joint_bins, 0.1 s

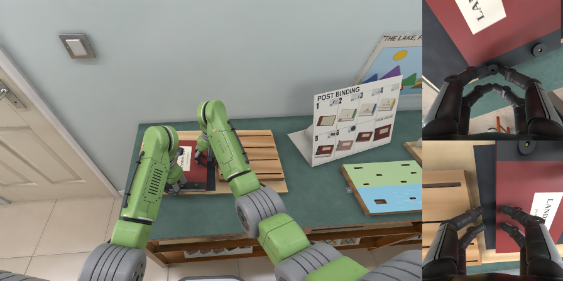R joints -21 19 36 52 133 134 63, 564 -4 50, 0 4 -100, 2 100 4, 29, tips 18 -22 147, 18 22 147, -18 22 147, -18 -22 146. L joints -11 -29 86 47 127 137 -160, 444 134 53, -6 3 -100, -48 -88 0, 16, tips 19 16 146, 18 -16 146, -18 -6 143, -18 6 143. Torso joints 688. Base. Camera 109 -1 730, 63 -2 -77, -2 -100 0

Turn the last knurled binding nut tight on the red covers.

128 128 128 128 128 128 128 59 128 128 128 128 128 128 128 128 128 128 128 128 128 128 128 128 128 128 129 35 128 130 128 128 126 128 128 127 128 128 129 128 128 128 128 128
